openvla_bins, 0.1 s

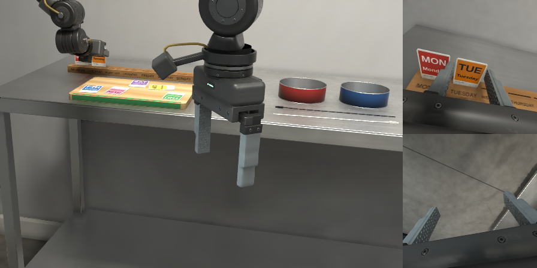R 29 35 688, -4 94 34, -45 -32 83, 110. L -345 -270 1671, 16 0 99, 98 10 -16, 53. Base. Camera 400, 4 -94 -34

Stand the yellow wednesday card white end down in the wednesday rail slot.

128 128 128 128 128 128 255 129 129 123 119 129 119 148 128 128 128
